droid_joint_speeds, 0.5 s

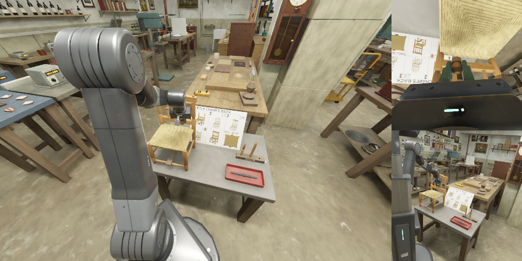R joints 44 29 90 1 37 -3, 409 -423 325, 30 -27 -91, 66 75 0, 25. Torso joints 407. Base. Head -43 42. Camera -108 -58 816, 54 -50 -67, -68 -73 0

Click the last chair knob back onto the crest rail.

[0.13, -0.13, -0.53, 0.05, 0.67, -0.14, 1.00, 0.000, 0.000, 0.000, 0.000, 0.00, 0.00]
